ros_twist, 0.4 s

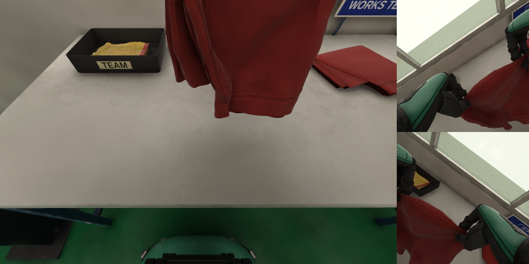R 526 -176 1114, 7 13 -99, 99 12 8, 2, tips 17 32 124, 22 49 125, 5 49 125, -13 49 122, -28 49 109. L 508 -2 1115, 8 -12 -99, -100 -2 -8, 2, tips 18 -34 124, 22 -52 126, 3 -51 125, -13 -48 122, -28 -49 109. Base. Head 0 38. Camera 206 0 1151, 58 0 -81, 0 -100 0

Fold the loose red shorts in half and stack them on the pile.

right_twist: {linear: {x: 0.000, y: 0.000, z: 0.000}, angular: {x: 0.00, y: 0.00, z: 0.00}}
right_gripper: {position: 0.000}
right_thumb: {thumb_x: 0.000, thumb_y: 0.000, thumb_z: 0.000}
right_index: {index_x: 0.000, index_y: 0.000, index_z: 0.000}
right_middle: {middle_x: 0.000, middle_y: 0.000, middle_z: 0.000}
right_ring: {ring_x: 0.000, ring_y: 0.000, ring_z: 0.000}
right_little: {little_x: 0.000, little_y: 0.000, little_z: 0.000}
left_twist: {linear: {x: 0.000, y: 0.000, z: 0.000}, angular: {x: 0.00, y: 0.00, z: 0.00}}
left_gripper: {position: 0.000}
left_thumb: {thumb_x: 0.000, thumb_y: 0.000, thumb_z: 0.000}
left_index: {index_x: 0.000, index_y: 0.000, index_z: 0.000}
left_middle: {middle_x: 0.000, middle_y: 0.000, middle_z: 0.000}
left_ring: {ring_x: 0.000, ring_y: 0.000, ring_z: 0.000}
left_little: {little_x: 0.000, little_y: 0.000, little_z: 0.000}
cmd_vel: {linear: {x: 0.000, y: 0.000}, angular: {z: 0.000}}
head: {pan: 0.00, tilt: 0.00}
